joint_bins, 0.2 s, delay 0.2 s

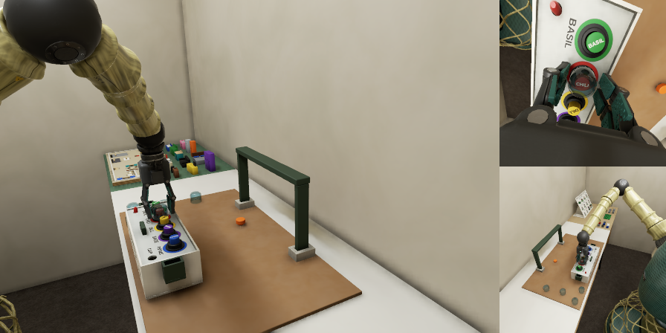R joints 124 36 46 120 -75 -59 -17, 626 -129 133, 0 0 -100, 100 -7 0, 53. Torso joints 653. Base. Camera 435 -1068 538, 45 84 -30, 87 -48 -5

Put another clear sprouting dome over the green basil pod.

135 128 135 128 138 120 126 122 128 128 128 128
